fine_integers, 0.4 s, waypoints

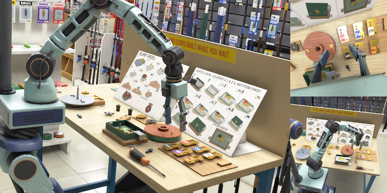R 473 -345 956, 18 1 -98, 7 -100 0, 79. Base. Camera -475 -1557 1480, 53 81 -27, 85 -52 9
47275,-34486,95634,-31225,-1078,-2860,7892,0,0,0

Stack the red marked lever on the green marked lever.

51137,-38412,93344,-30791,-1064,-5779,7892,-6,5,0
